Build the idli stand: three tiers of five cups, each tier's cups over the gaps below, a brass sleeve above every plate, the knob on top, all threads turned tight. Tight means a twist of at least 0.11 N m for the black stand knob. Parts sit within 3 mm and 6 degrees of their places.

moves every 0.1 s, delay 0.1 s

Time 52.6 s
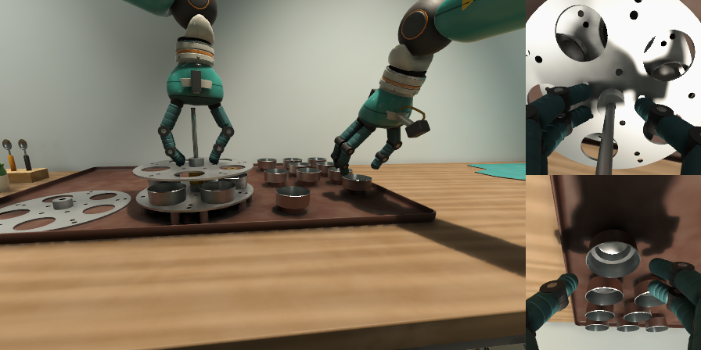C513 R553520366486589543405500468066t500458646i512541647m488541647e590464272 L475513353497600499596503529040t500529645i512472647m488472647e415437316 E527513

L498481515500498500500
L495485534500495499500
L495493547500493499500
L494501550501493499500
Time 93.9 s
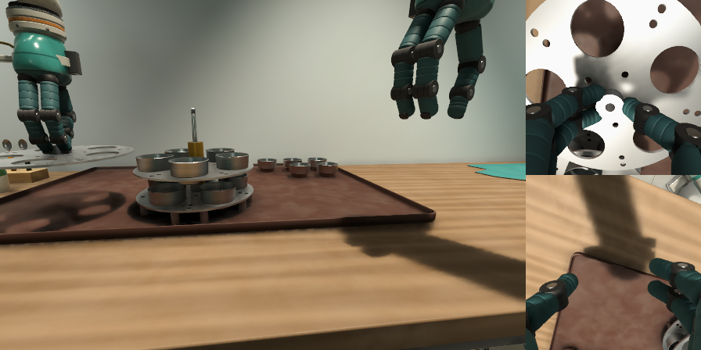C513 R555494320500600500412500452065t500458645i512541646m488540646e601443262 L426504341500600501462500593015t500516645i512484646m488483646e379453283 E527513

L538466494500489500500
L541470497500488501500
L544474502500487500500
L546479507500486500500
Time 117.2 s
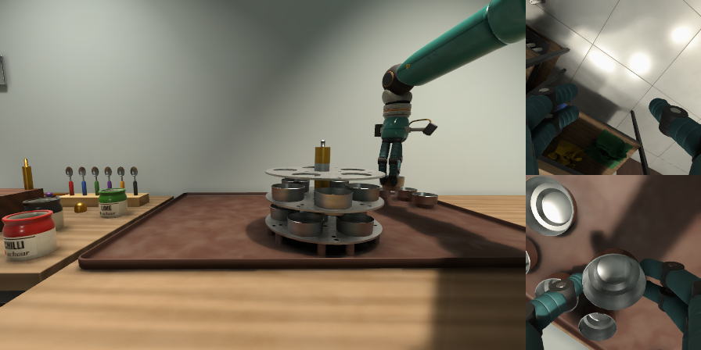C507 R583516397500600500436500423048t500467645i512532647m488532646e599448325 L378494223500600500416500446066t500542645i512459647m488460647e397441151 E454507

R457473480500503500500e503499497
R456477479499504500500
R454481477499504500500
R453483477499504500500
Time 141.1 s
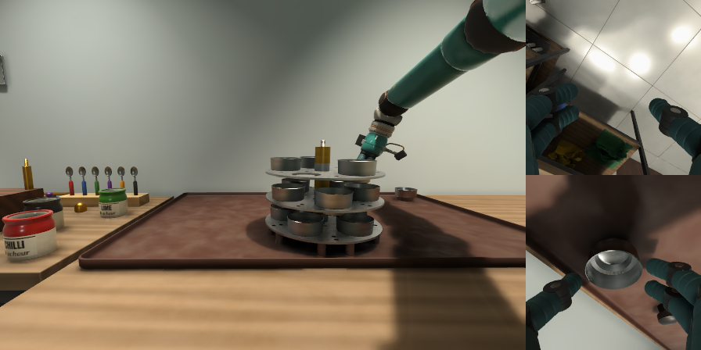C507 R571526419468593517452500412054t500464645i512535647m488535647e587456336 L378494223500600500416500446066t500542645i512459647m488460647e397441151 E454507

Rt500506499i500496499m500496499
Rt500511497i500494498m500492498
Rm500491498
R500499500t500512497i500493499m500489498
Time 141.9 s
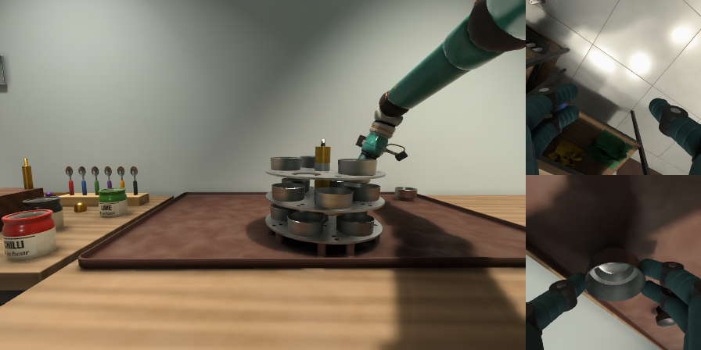C507 R571524417468593517454500411048t500468645i512531646m488533646e588454335 L378494223500600500416500446066t500542645i512459647m488460647e397441151 E454507

R500466457500484500500e534486467
R497470454500482500500e532493467
R492475453500482500500e527494469
R488478453499481501500
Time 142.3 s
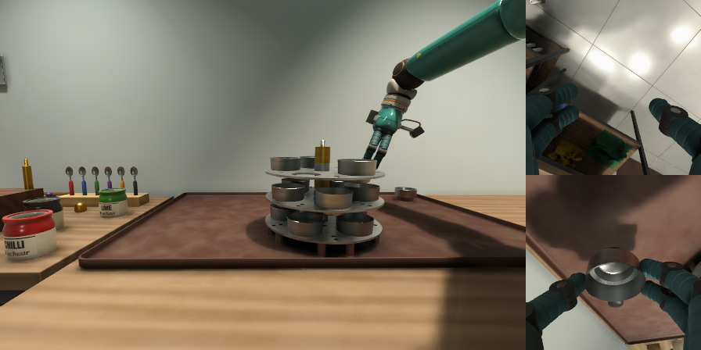C507 R571510400466593510474501403048t500468645i512531646m488533646e603448322 L378494223500600500416500446066t500542645i512459647m488460647e397441151 E454507

R484480454499480501500
R479482456499480500500
R475484457499480500500
R471486459499480501500e506501491
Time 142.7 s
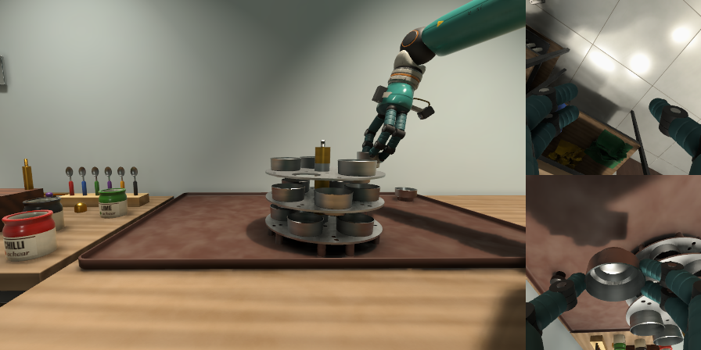C507 R564501380465594500503501400048t500468645i512531646m488533646e610446310 L378495223500600500416500446066t500542645i512459647m488460647e397441151 E454507

R466491461499481501500e503504497
R465496465499482500500e500503502
R476503477499488500500
R488508490499494501500
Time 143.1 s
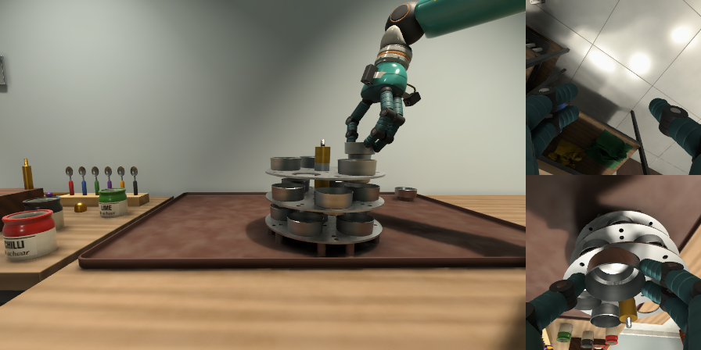C507 R550497362467594489531500405048t500468645i512531646m488533646e612446308 L378494223500600500416500446066t500542645i512459647m488460647e397441151 E454507

R496507497
hold
R500500500500500500500
hold
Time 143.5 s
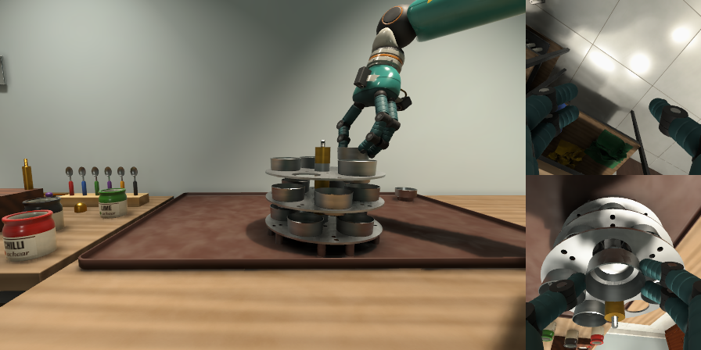C507 R547499359467593487536500407048t500468645i512531646m488533646e612446309 L378495223500600500416500446066t500542645i512459647m488460647e397441151 E454507

hold
R500501501
R501502502500500499500
R501504502
R500505501
R500505500
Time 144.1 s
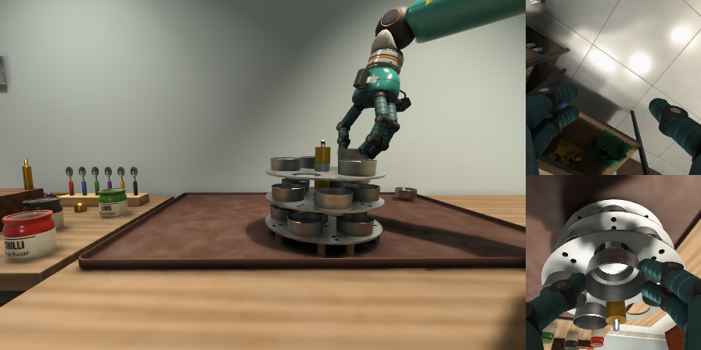C507 R547500360467594487536500407048t500468645i512531646m488533646e612446309 L378495223500600500416500446066t500542645i512459647m488460647e397441151 E454507

R500505500
R501505500
R500505500
R500504500
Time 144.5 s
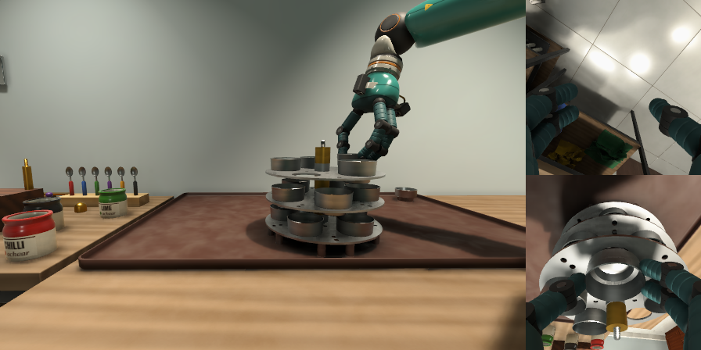C507 R547502360468594487536500407048t500468645i512531646m488533646e612446309 L378495223500600500416500446066t500542645i512459647m488460647e397441151 E454507

R500504500
hold
hold
hold
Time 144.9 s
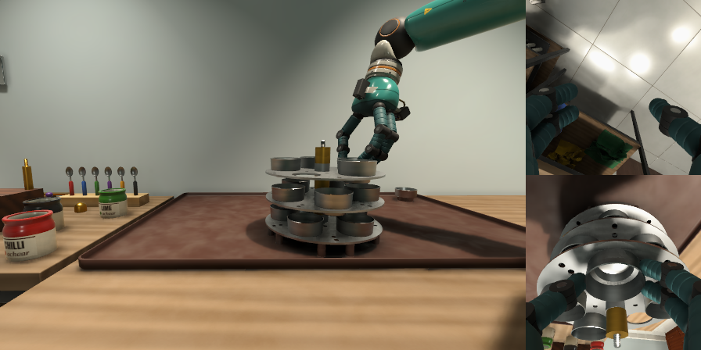C507 R547504360468594487536500407049t500467645i512532646m488534646e611446309 L378495223500600500416500446066t500542645i512459647m488460647e397441151 E454507

Rt500506499i500497499m500494499
Rt500501500i500499500m500499500
Rt500498500i500502500m500502500
Rt500497500i500503500m500503500
Rt500496500i500504500m500504500
Rt500493500i500508500m500507500
Rm500505500
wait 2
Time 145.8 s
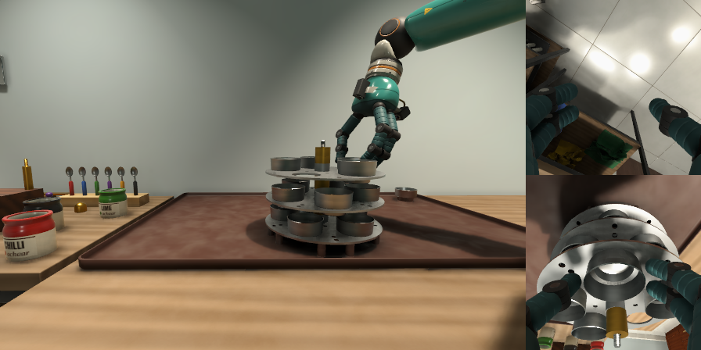C507 R547504360467594487536500407062t500460645i512538646m488540646e612446309 L378495223500600500416500446066t500542645i512459647m488460647e397441151 E454507

Rt500499500
R500493500
R500481500
R508481508501499497500
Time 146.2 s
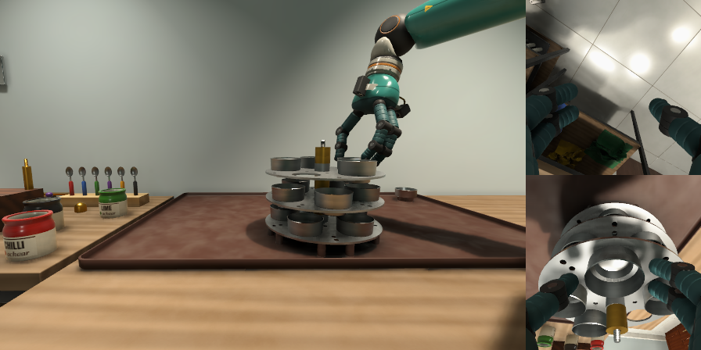C507 R547500360468594487536500407065t500458645i512540646m488541646e611446309 L378495223500600500416500446066t500542645i512459647m488460647e397441151 E454507

R522492521503496493500
R532504532505494490500e491501514
R536511536505494488500e490502515
R537514537506494488500e489501516
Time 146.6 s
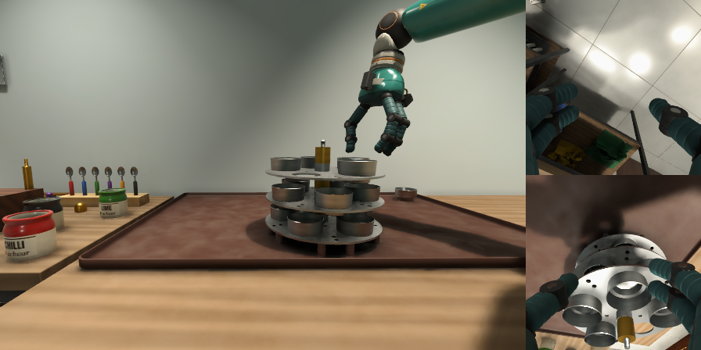C507 R558499371479597490542500409065t500458645i512540646m488541646e609445312 L378495223500600500416500446066t500542645i512459647m488460647e397441151 E454507

R537516537506493488500e490501513
R537516536507493488500
R538516536508494487500
R538516537508494488500
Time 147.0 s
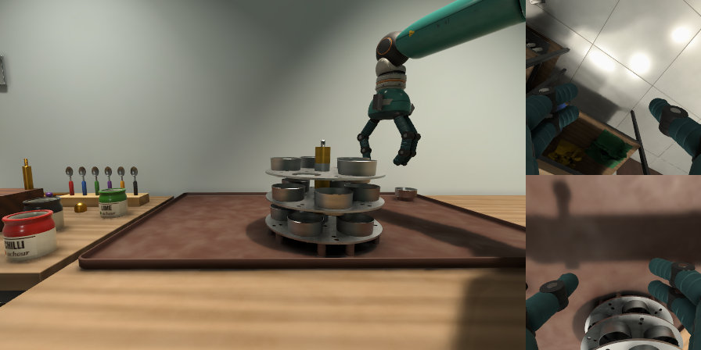C507 R575506387497600498551500414065t500458645i512540646m488541646e604446319 L378494223500600500416500446066t500542645i512459647m488460647e397441151 E454507

R537517537508493488500
R537518536508493488500
R537518536509494489500
R537518536509494489500
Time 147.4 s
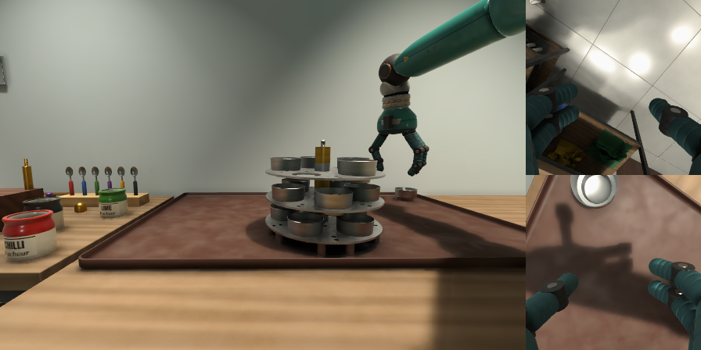C507 R591513403514599509559499419065t500458645i512540646m488541646e599447325 L378494223500600500416500446066t500542645i512459647m488460647e397441151 E454507

R537518536509494489500
R531518530508495491500
R519515519506496495500
R509510510503498497500
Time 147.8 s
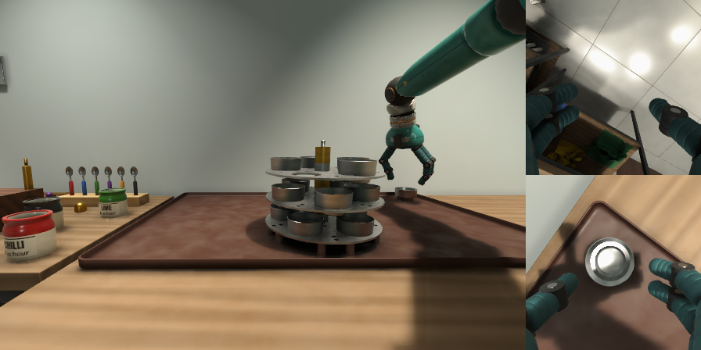C507 R606521417526594522565499424065t500458645i512540646m488541646e593451331 L378494223500600500416500446066t500542645i512459647m488460647e397441151 E454507

hold
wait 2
R500500500
hold
R500501499
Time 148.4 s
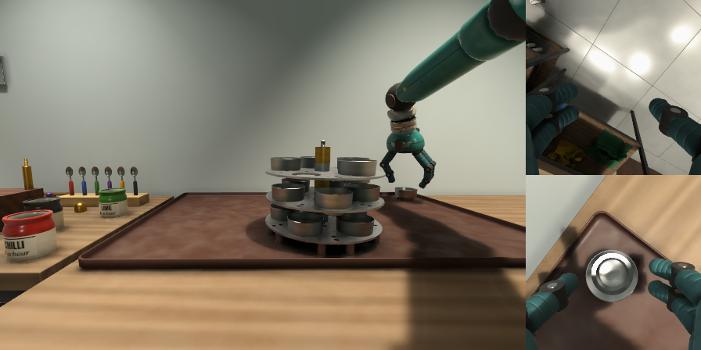C507 R607522419527593524566500425065t500458645i512540646m488541646e592452332 L378494223500600500416500446066t500542645i512459647m488460647e397441151 E454507

hold
hold
hold
R500509502t500508500i500491500m500492500
R500517503t500512500i500488500m500488500
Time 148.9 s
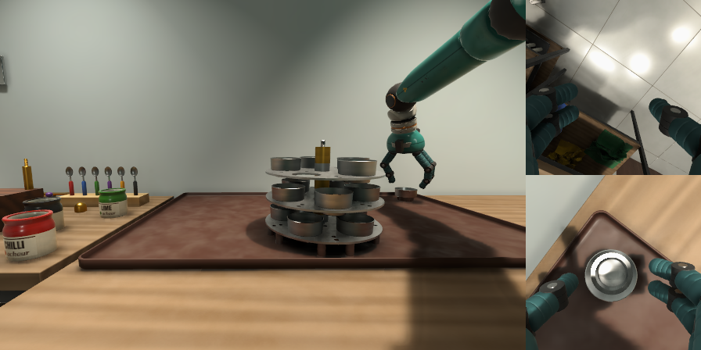C507 R607522419527593524566500425065t500458645i512540646m488541646e592452332 L378494223500600500416500446066t500542645i512459647m488460647e397441151 E454507

R499516502m500488500
R500511500t500503500i500498500m500497500
Rt500505499i500498500m500496500
Rt500507498m500496499
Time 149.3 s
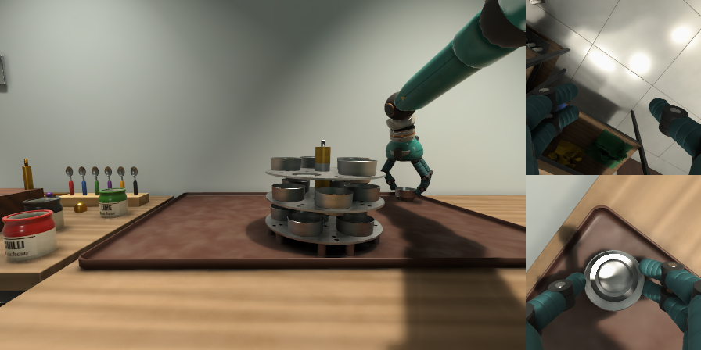C507 R608528419527593524566500425050t500466646i512532646m488533647e590454334 L378495223500600500416500446066t500542645i512459647m488460647e397441151 E454507

Rt500510498i500493499m500494499
R499499500t500510498i500492499m500493499
R499490498t500510498m500492498
R497479495t500511498i500491498m500491498
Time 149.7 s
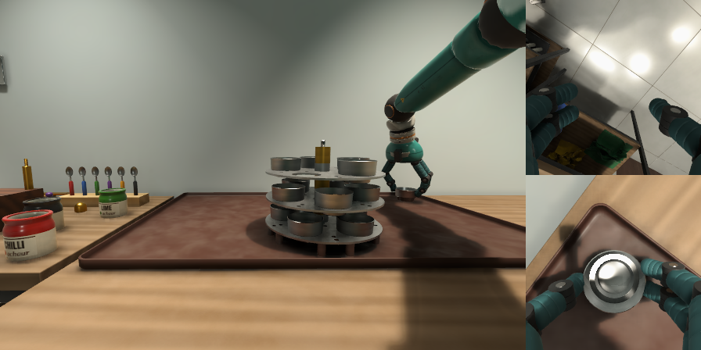C507 R607529419527593523566500425048t500467645i512532647m488533647e590454334 L378494223500600500416500446066t500542645i512459647m488460647e397441151 E454507

R491469485
R483464474e526485473
R479465467e527487471
R476469465500500501500
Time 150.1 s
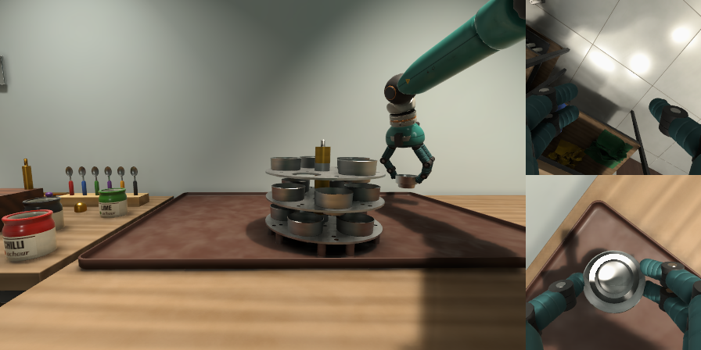C507 R603516413528593524566500425048t500467645i512531646m488532646e598449326 L378494223500600500416500446066t500542645i512459647m488460647e397441151 E454507

R475470465
R473472465
R472474465
R470475464
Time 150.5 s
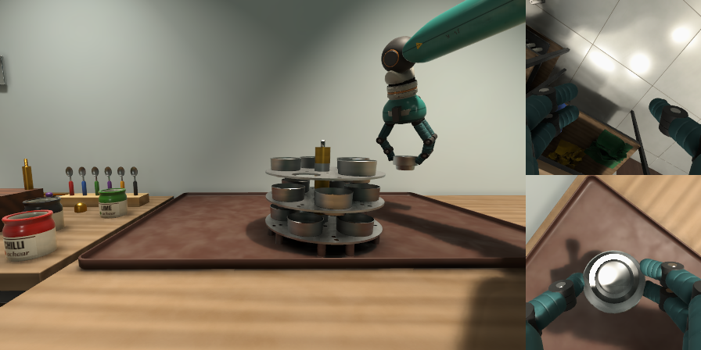C507 R592503397527593525566501425048t500467645i512531646m488532646e606444315 L378495223500600500416500446066t500542645i512459647m488460647e397441151 E454507

R469476465e506498490
R468477465e504500494
R466478466e501499498
R464480466e498499502
